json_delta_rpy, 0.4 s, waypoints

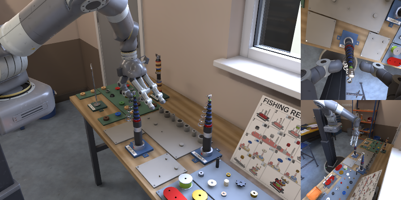R 462 -157 248, 1 -6 -100, -8 -99 6, 35, tips 0 -30 158, 30 123 158, 0 28 160, -30 123 158. Base. Camera -266 -850 763, 68 57 -46, 63 -78 -4

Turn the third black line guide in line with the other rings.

{"arm": {"position": {"x": -0.2, "y": -0.2, "z": -51.5}, "rotation": {"roll": 1.0, "pitch": 0.6, "yaw": -2.6}, "grip": 0.24, "thumb": {"thumb_x": 0.0, "thumb_y": -0.6, "thumb_z": 0.0}, "index": {"index_x": 0.0, "index_y": 1.4, "index_z": -1.2}, "middle": {"middle_x": 0.0, "middle_y": 0.3, "middle_z": -0.1}, "ring": {"ring_x": 0.0, "ring_y": 1.3, "ring_z": -0.6}}}
